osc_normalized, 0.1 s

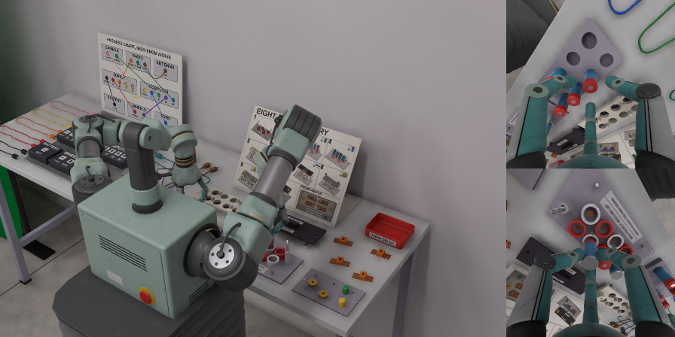R 467 -16 98, 0 0 -100, -27 96 0, 20, tips 0 -19 146, 15 9 147, -15 9 146. L 441 283 87, 0 -1 -100, 25 97 -1, 51, tips 0 34 146, 28 -17 147, -29 -17 146. Base. Camera -717 -860 1263, 67 51 -55, 59 -81 -3

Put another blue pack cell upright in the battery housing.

[0.000, -0.002, 0.000, 0.000, 0.000, 0.000, 0.93, 0.000, 0.000, 0.000, 0.000, 0.000, 0.000, 0.000, 0.000, 0.000, 0.000, -0.002, 0.001, 0.000, 0.000, 0.000, 0.28, 0.000, 0.000, 0.000, 0.000, 0.000, 0.000, 0.000, 0.000, 0.000, 0.000, 0.000, 0.000]
